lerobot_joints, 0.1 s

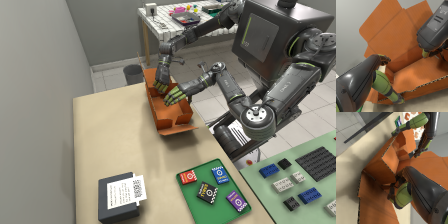R joints 36 44 -47 107 63 -54 -51, 498 -132 817, 48 -2 -88, 8 100 3, 0, tips 17 36 105, 20 50 107, 7 45 63, -10 43 56, -22 42 51. L joints 65 23 -96 123 0 -102 96, 450 25 868, 43 2 -90, -90 -3 -43, 96, tips 15 19 120, 21 -111 121, 4 -112 123, -12 -112 119, -28 -109 99. Torso joints 380. Base. Camera 683 554 1415, -23 -65 -73, -94 33 1
{"right_j1.pos": 36.5, "right_j2.pos": 43.7, "right_j3.pos": -46.6, "right_j4.pos": 106.5, "right_j5.pos": 63.1, "right_j6.pos": -53.6, "right_j7.pos": -51.2, "right_grip.pos": 0, "right_thumb_x.pos": 17.1, "right_thumb_y.pos": 36.3, "right_thumb_z.pos": 104.6, "right_index_x.pos": 19.7, "right_index_y.pos": 50.5, "right_index_z.pos": 106.8, "right_middle_x.pos": 6.5, "right_middle_y.pos": 45.4, "right_middle_z.pos": 62.9, "right_ring_x.pos": -10.0, "right_ring_y.pos": 43.4, "right_ring_z.pos": 55.6, "right_little_x.pos": -22.0, "right_little_y.pos": 42.1, "right_little_z.pos": 50.7, "left_j1.pos": 65.2, "left_j2.pos": 22.8, "left_j3.pos": -96.1, "left_j4.pos": 122.6, "left_j5.pos": 0.4, "left_j6.pos": -101.7, "left_j7.pos": 96.5, "left_grip.pos": 100, "left_thumb_x.pos": 15.2, "left_thumb_y.pos": 18.5, "left_thumb_z.pos": 120.1, "left_index_x.pos": 21.0, "left_index_y.pos": -111.4, "left_index_z.pos": 121.4, "left_middle_x.pos": 4.0, "left_middle_y.pos": -111.5, "left_middle_z.pos": 122.9, "left_ring_x.pos": -12.3, "left_ring_y.pos": -112.3, "left_ring_z.pos": 118.7, "left_little_x.pos": -27.8, "left_little_y.pos": -108.9, "left_little_z.pos": 99.1, "t1.pos": 380.5, "forward.pos": 0.0, "left.pos": 0.0, "turn_left.pos": 0.0}

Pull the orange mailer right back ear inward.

{"right_j1.pos": 35.9, "right_j2.pos": 43.5, "right_j3.pos": -47.1, "right_j4.pos": 105.4, "right_j5.pos": 63.2, "right_j6.pos": -53.2, "right_j7.pos": -52.1, "right_grip.pos": 0, "right_thumb_x.pos": 19.7, "right_thumb_y.pos": 53.7, "right_thumb_z.pos": 95.0, "right_index_x.pos": 22.7, "right_index_y.pos": 34.3, "right_index_z.pos": 94.9, "right_middle_x.pos": 6.5, "right_middle_y.pos": 45.5, "right_middle_z.pos": 63.0, "right_ring_x.pos": -10.1, "right_ring_y.pos": 43.7, "right_ring_z.pos": 55.5, "right_little_x.pos": -21.7, "right_little_y.pos": 42.1, "right_little_z.pos": 50.7, "left_j1.pos": 66.7, "left_j2.pos": 26.7, "left_j3.pos": -92.2, "left_j4.pos": 121.4, "left_j5.pos": 8.9, "left_j6.pos": -95.9, "left_j7.pos": 94.0, "left_grip.pos": 100, "left_thumb_x.pos": 14.9, "left_thumb_y.pos": 18.1, "left_thumb_z.pos": 120.4, "left_index_x.pos": 21.6, "left_index_y.pos": -111.0, "left_index_z.pos": 121.1, "left_middle_x.pos": 4.0, "left_middle_y.pos": -110.9, "left_middle_z.pos": 122.6, "left_ring_x.pos": -12.3, "left_ring_y.pos": -113.0, "left_ring_z.pos": 118.6, "left_little_x.pos": -27.8, "left_little_y.pos": -109.0, "left_little_z.pos": 99.2, "t1.pos": 380.5, "forward.pos": 0.0, "left.pos": 0.1, "turn_left.pos": 0.0}
